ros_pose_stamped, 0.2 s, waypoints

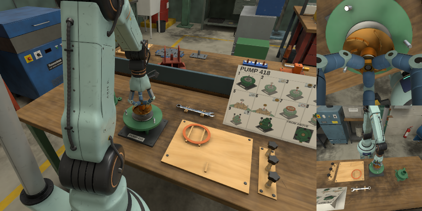R 370 104 147, 0 1 -100, -81 -58 -1, 13, tips 0 -16 132, 12 6 131, -12 6 131. Base. Camera -199 -261 653, 71 35 -61, 43 -90 -2
pose: {position: {x: 0.3704, y: 0.1041, z: 0.1473}, orientation: {x: -0.889, y: 0.457, z: -0.001, w: 0.004}}
gripper: {position: 0.0129}
thumb: {thumb_x: 0.0000, thumb_y: -0.0161, thumb_z: 0.1315}
index: {index_x: 0.0122, index_y: 0.0063, index_z: 0.1314}
middle: {middle_x: -0.0120, middle_y: 0.0062, middle_z: 0.1315}
base: {forward: 0.0000, left: 0.0000, turn_left: 0.000}

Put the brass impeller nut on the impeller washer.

pose: {position: {x: 0.3707, y: 0.1037, z: 0.1464}, orientation: {x: -0.879, y: 0.476, z: -0.001, w: 0.004}}
gripper: {position: 0.0000}
thumb: {thumb_x: 0.0000, thumb_y: -0.0132, thumb_z: 0.1299}
index: {index_x: 0.0082, index_y: 0.0050, index_z: 0.1294}
middle: {middle_x: -0.0077, middle_y: 0.0044, middle_z: 0.1289}
